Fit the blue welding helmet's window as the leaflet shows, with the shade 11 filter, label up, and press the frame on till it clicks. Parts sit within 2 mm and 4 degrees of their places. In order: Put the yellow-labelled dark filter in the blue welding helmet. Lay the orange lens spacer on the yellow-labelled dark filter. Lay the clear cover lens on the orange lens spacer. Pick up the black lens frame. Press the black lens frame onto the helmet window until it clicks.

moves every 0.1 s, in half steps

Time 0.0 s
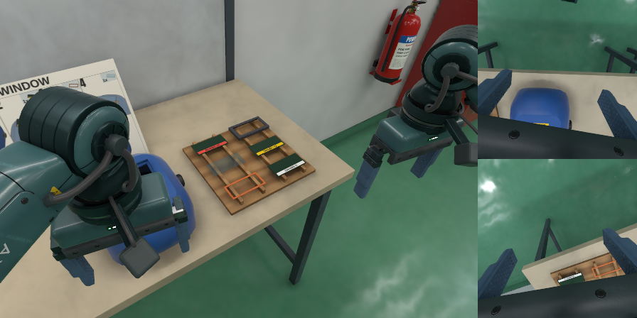C544 R563592332500600499407500462110e617562286 L468591297500600501407501462110e441556230

hold
R500496500 L500494500
R500482500e500482500 L500482500e500482500
R500466500e500464500 L500466500e500464500
R500454500e498456500 L500454500e500456500
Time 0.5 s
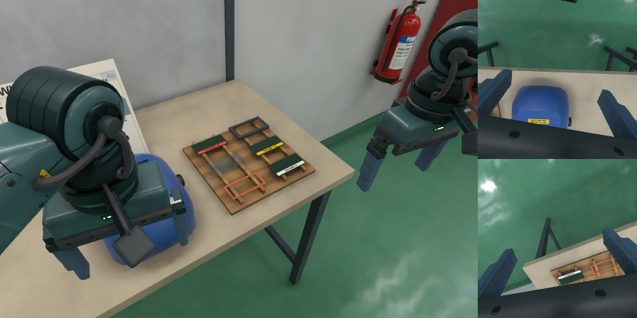C544 R563586332500600499407500462110e617558286 L468586297500600501407501462110e441553230

R500450500e496456500 L500450500e502458502
R500454500e498458500 L500454500e502458500
R500458500e500458500 L500458500e500458500
R500460500e500458500 L500460500e500458500
R500464500e502460500 L500464500e498460500
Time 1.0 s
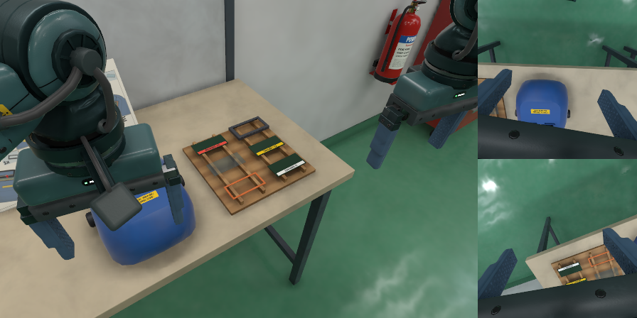C544 R563574332500600499407500462110e617546286 L468573297500600501407501462110e442541230

R500474500e506466501 L500476500e496464498
L500490500
hold
hold
hold
hold
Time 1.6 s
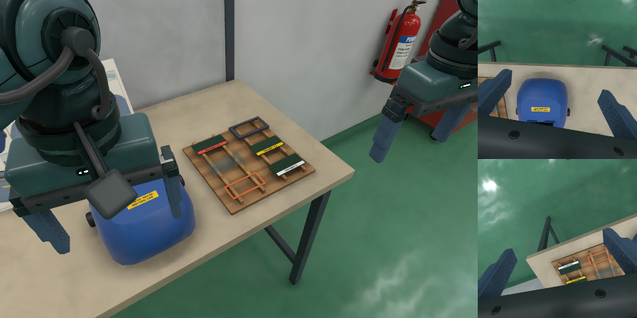C544 R564572332500600499407500462110e617542286 L468571297500600501407501462110e441537230

B501499503
B503497512
B505494523
B508491533
B511488542
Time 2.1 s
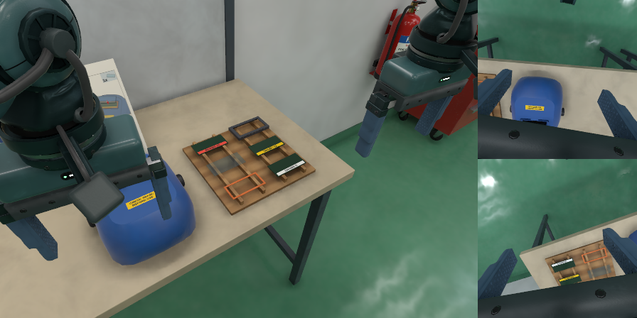C544 R558572336500600499410500457110e614542294 L465571296500600501410501457110e442536227

B513486551
B515484559
B517483566
B518481572
B519480576
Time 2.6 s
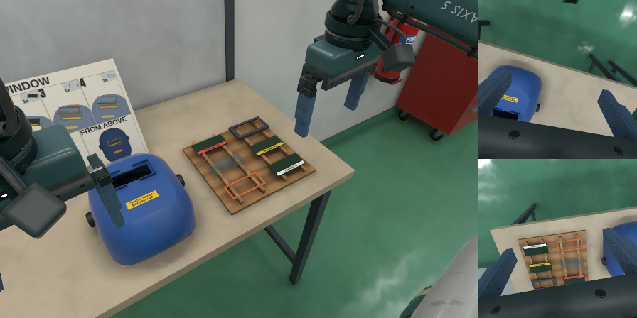C544 R534572350500600499422500437110e598542322 L453571289500600501422501437110e446536217

B520480578
B520480578
B520480578
B519480576
B518481573
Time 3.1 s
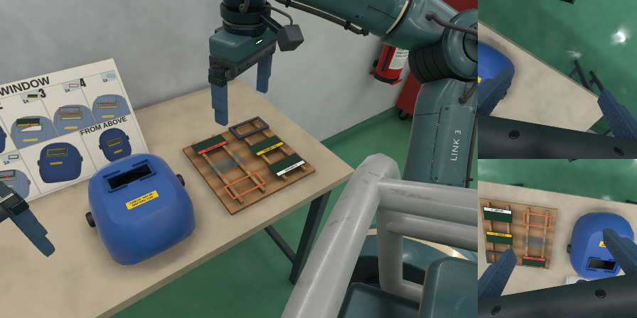C544 R500572359501600499444500417110e570542350 L440571277500600501444501417110e455536206

B517482568
B516484562
B514485554
B511487546
B509490537
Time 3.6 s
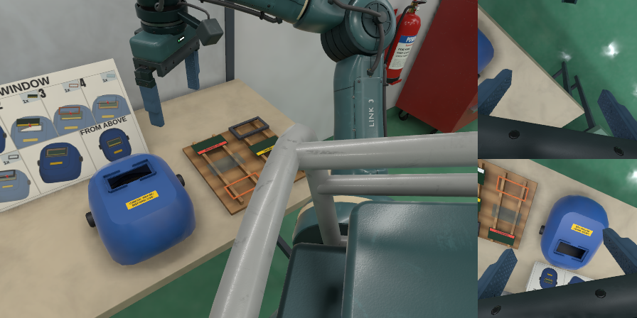C544 R473572359501600499464500407110e543542366 L433571265500600501464501407110e464536199

B506493527
B504496516
hold
hold
hold
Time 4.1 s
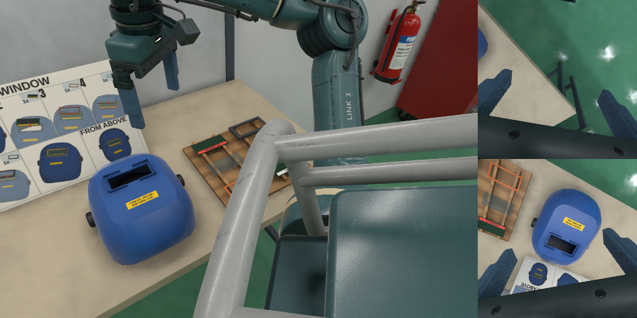C544 R467572357501600499469500405110e536542369 L432571262500600501469501405110e466536198

hold
hold
R505508507500506500460
R513518515500516500460
R522528526500526500460
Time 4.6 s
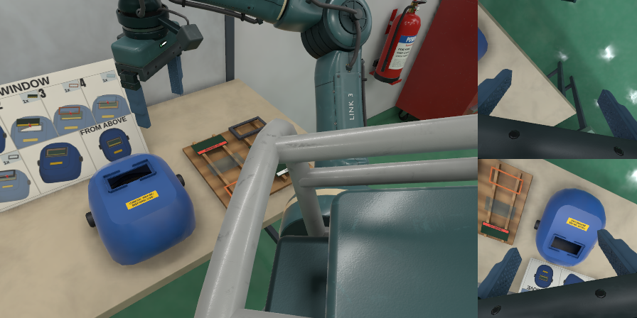C544 R469574360501600500461500408093e538543370 L432571262500600501469501405110e466536198

R527536535500532500500
R529540537500534500500
R531542539500536500500
R531542539500538500500
R531542539500538500500
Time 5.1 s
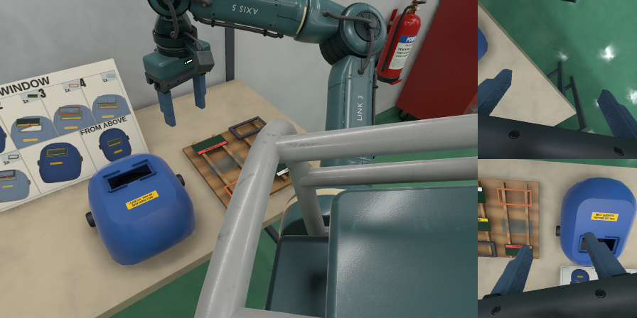C544 R477586370501600499433500426066e548549376 L432571262500600501469501405110e466536198

R531542537500536500500
R531542537500536500500
R531542539500536500500
R531542539502538500500
R531542539502538500500
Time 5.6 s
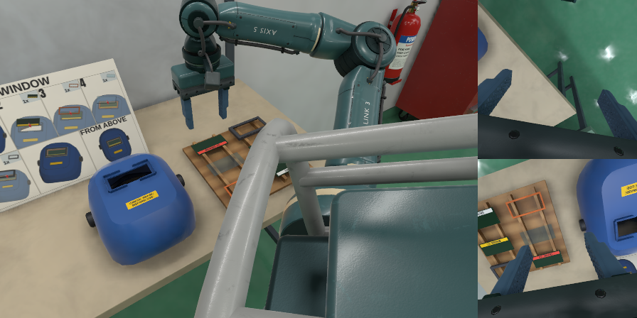C544 R485597381500600500411500454066e558558382 L432571262500600501469501405110e466536198

R531540539500536500500
R531542539500536500500
R531542539500536500500e531538511
R531542539500536500500
R531542537502538500500e530524501
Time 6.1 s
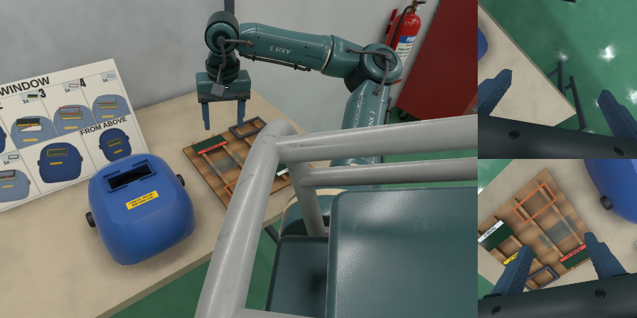C544 R494609392499600499401499488066e566570386 L432571262500600501469501405110e466537198

R531542537502538498500e531506491
R531540539500536498500e527504490
R531540541500536500500e527508492
R531542539500536500500
R531542539500536500500
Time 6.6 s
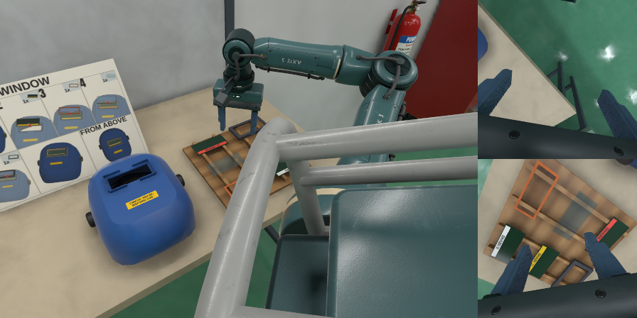C544 R503621402500600499403500523066e574572384 L432571262500600501469501405110e466536198

R531542539500538500500
R531542539502538500500
R531542539502536498500
R533540539500536498500
R533542539500536500500
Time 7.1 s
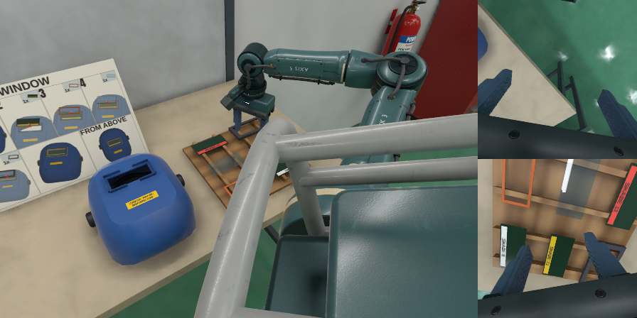C544 R511632413500600500417500556066e578571381 L432571262500600501469501405110e466536198

R531542539500538500500
R531540539500538500500
R529540537500534500500
R527536533500530500500
R520528524500524500500
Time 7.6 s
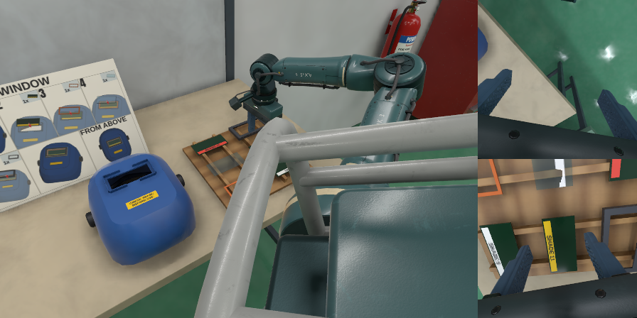C544 R519643423500600499439501579066e578572381 L432571262500600501469501405110e466536198

R511518515502516500500
R505508507
hold
R500498500500500500500
hold
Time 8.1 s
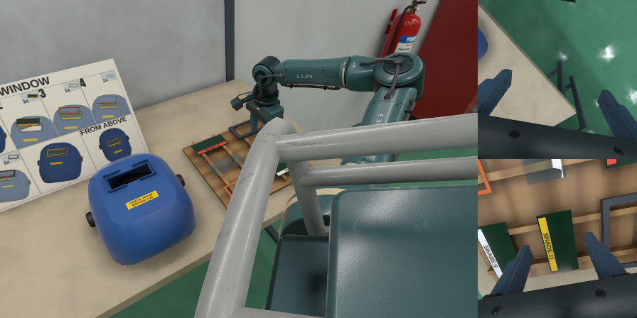C544 R520644424500600500443500582066e578572381 L432571262500600501469501405110e466536198

R502502502
R513518507500502500500
R525534514500506500500
R525542514500506500500
R517544512500504500500
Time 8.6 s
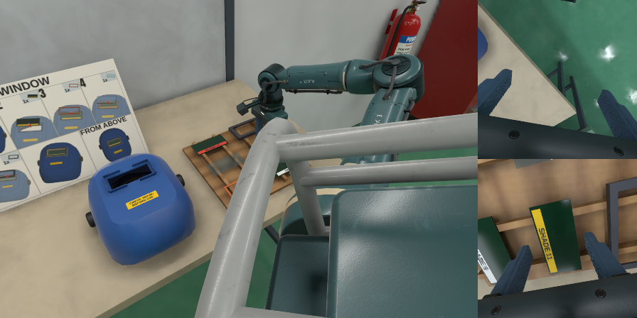C544 R525652427500600500446500584066e579573381 L432571262500600501469501405110e466536198

R510532505
R502518500500502500500
R500506500
hold
R500500500
hold
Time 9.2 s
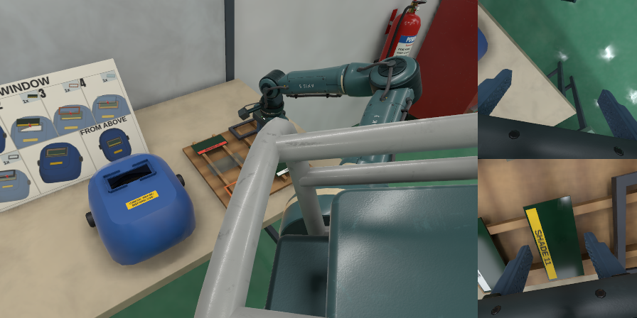C544 R525655428500600500447500585066e578574382 L432571262500600501469501405110e466536198

R500500500500500500479
hold
hold
hold
hold
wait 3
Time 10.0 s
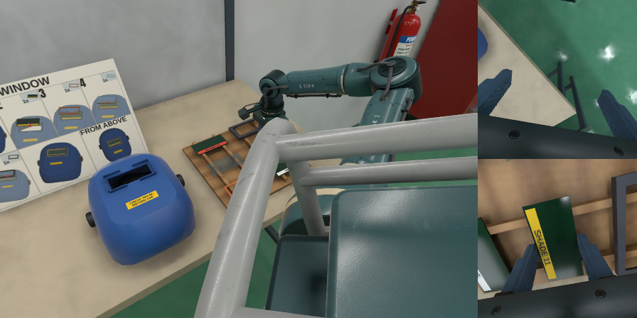C544 R525655428500600500447500585050e578574382 L432571262500600501469501405110e466536198

R498480500
R494460495
R478448478
R457446460
R440448447500498500500
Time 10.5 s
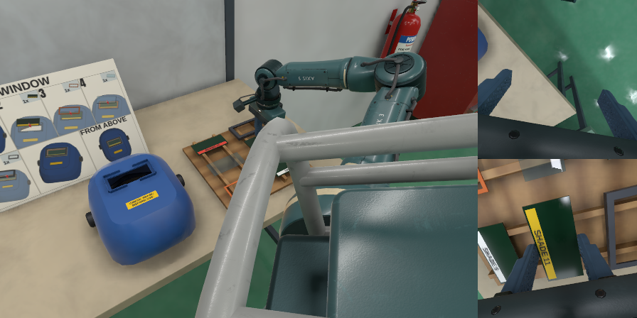C544 R520645423500600500447500585050e578571381 L432571262499600501469501405110e466536198

R431454440
R429456437
R429456437
R431456436
R431458436
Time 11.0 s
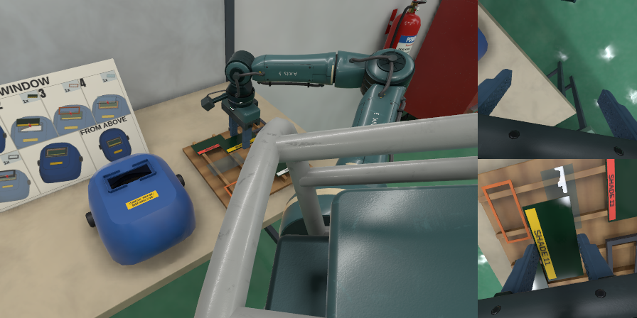C544 R501632406501600500446500584050e572572384 L432571262499600501469501405110e466536198

R429458437e452500520
R429460437500498502500e445480511
R427466435e440460499
R426472433e433446488
R422482433e425442483
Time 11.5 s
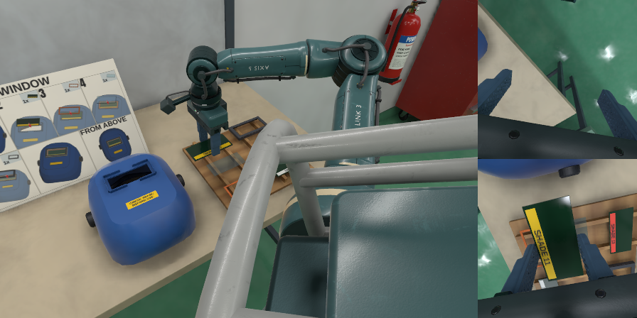C544 R482623388501600501445500584050e556564386 L432571262499600501469501405110e466537198

R422492431498498502500e422446479
R422500431
R420502431
R420504431e416478476
R422504433500498504500e419504489
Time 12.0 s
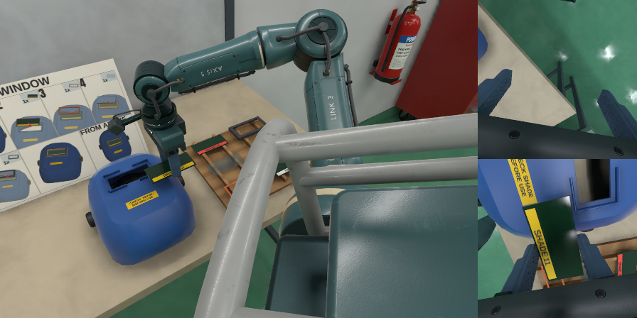C544 R460623369501600500444500583050e533553379 L432571262499600501469501405110e466536198

R425504437e424520497
R433504444e430526500
R449502459e446524499
R468500475e466512495
R485500489
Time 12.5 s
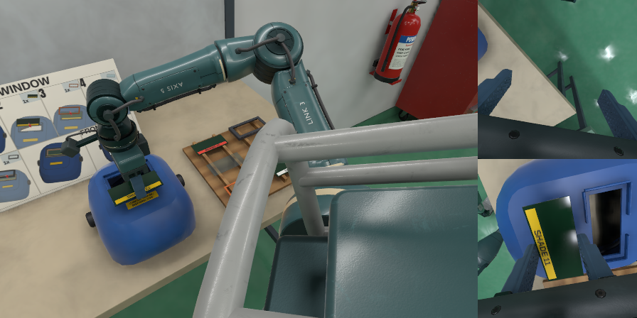C544 R445624356500600500444500583050e517558378 L432571262499600501469501405110e466536198

hold
hold
hold
R492502503
R483504509500502500500
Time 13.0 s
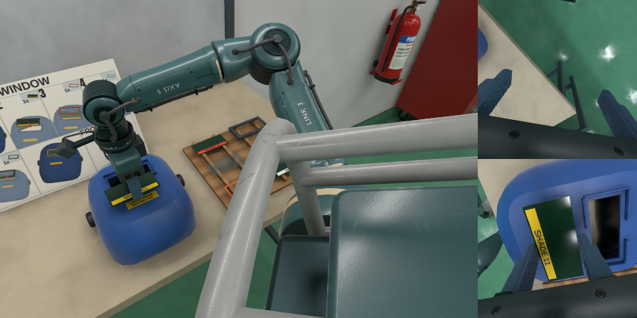C544 R444624356500600500444500583050e516558378 L432571262499600501469501405110e466536198

R481504508500504500500
R485502507500504500500
R492502503
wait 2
R500498500
hold
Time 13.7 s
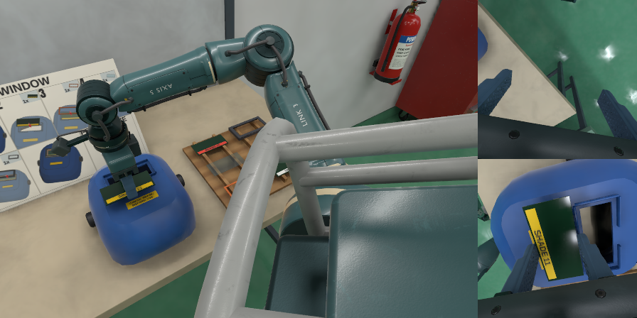C544 R441625357500600500445500584050e513559377 L432571262500600501469501405110e466536198

hold
R495502516
R491502535
R487504553500502498500
R485506561
